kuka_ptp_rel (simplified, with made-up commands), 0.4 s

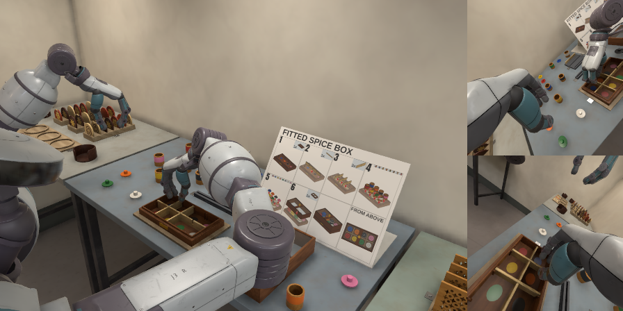R joints 125 -3 -84 77 109 -61 -36, 623 394 865, -2 6 -100, -36 93 6, 21, tips 21 37 153, 34 78 154, 9 78 155. L joints 5 75 76 115 88 -97 10, 496 620 1066, 0 0 -100, -100 0 0, 36, tips 21 -30 153, 30 -86 155, 6 -86 154. Torso joints 255. Base. Camera 238 -608 1511, 47 77 -43, 86 -51 1

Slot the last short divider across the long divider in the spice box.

R: PTP_REL {A1 4.20, A2 1.37, A3 -3.16, A4 -1.56, A5 -2.10, A6 5.18, A7 11.58}
R: GRIP(20.5)
